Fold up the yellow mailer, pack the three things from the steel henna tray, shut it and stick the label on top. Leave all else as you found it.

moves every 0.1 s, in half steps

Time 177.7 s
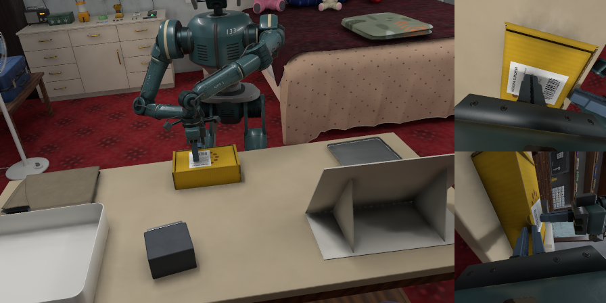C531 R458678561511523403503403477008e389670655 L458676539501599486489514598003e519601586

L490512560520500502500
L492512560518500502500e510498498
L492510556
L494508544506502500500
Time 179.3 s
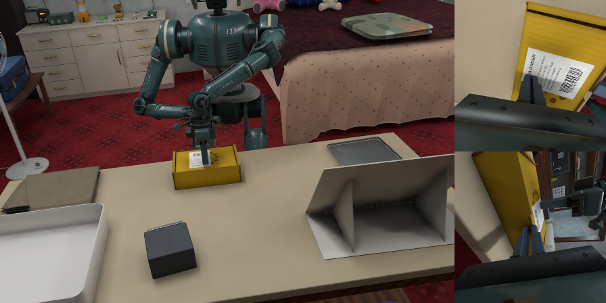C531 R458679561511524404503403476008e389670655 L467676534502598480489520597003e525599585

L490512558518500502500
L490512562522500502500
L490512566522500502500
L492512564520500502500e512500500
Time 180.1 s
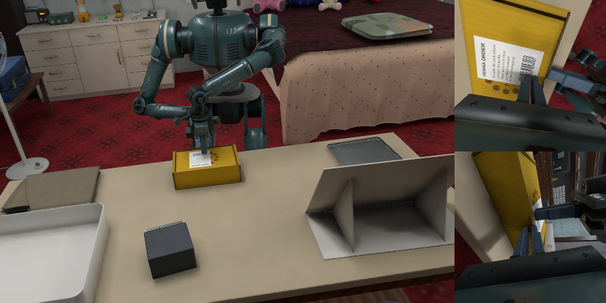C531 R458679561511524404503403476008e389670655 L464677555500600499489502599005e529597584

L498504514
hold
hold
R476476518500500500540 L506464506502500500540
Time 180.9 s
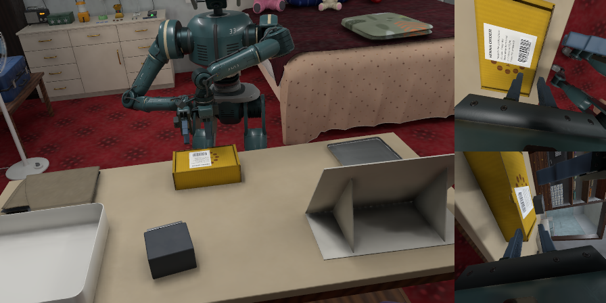C531 R445668567511524404503403476037e375662659 L471661559500600500489500599034e539588585

R420452493 L582462521
R420452491 L584470523
R424454491 L586470521
R454472494 L586472519e582482529
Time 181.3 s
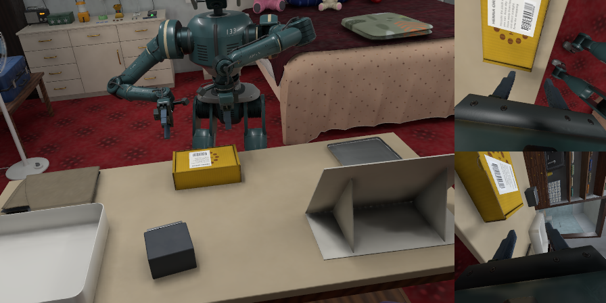C531 R427657565511524404503403476060e361646663 L490653563500600499488501599059e559582589

R486492498 L580474519e572484531
L550484514e546492522
L516496504e516498508
hold
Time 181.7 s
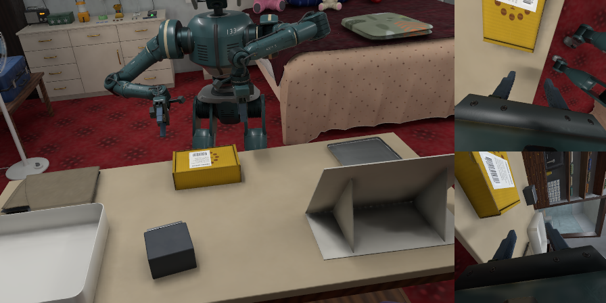C531 R425656565511524404503403476060e359645663 L501650566500600499489501599059e569580594

hold
L500500500
hold
hold
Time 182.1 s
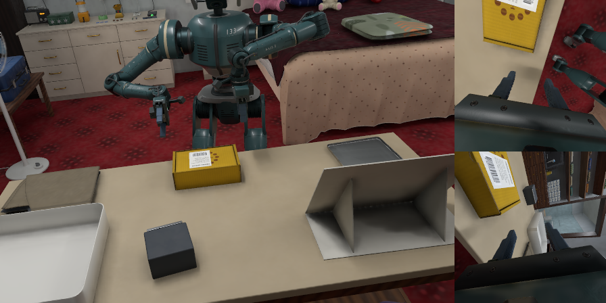C531 R425656565511524404503403476060e359645663 L501650566500600500489500599059e569580594

hold
hold
hold
hold
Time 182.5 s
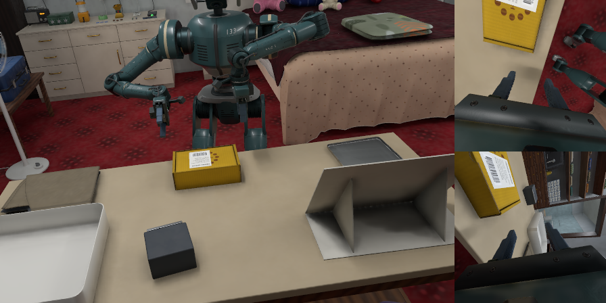C531 R425656565511524404503403476060e359645663 L501650566500600500488500599059e569580594

done
